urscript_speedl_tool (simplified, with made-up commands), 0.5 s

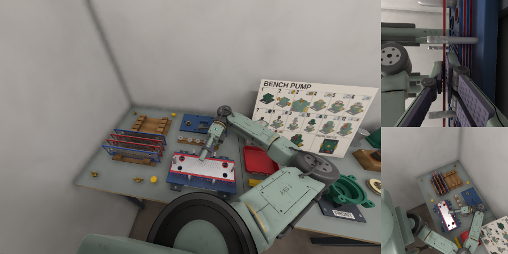R 48 453 250, -49 14 -86, 2 99 15, 3. Base. Camera 518, 0 74 67, 100 0 0

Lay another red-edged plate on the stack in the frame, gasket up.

speedl(in_tool([0.000, 0.000, -0.031, 0.00, 0.00, 0.00]), a=5)
rq_move(216)
set_base([0.000, 0.000, 0.000])
